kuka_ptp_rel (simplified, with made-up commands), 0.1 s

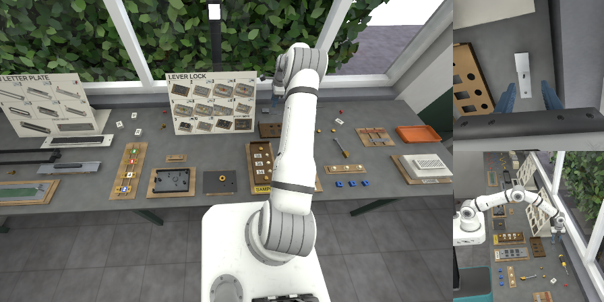R joints 14 59 65 0 56 -97, 732 -168 72, 1 0 -100, 99 -12 1, 44. Torso joints 545. Base. Camera -6 145 742, 54 -4 -84, -7 -100 0

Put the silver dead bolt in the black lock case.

PTP_REL {A1 0.06, A2 0.20, A3 -0.19, A4 -0.08, A5 0.22, A6 -0.13}
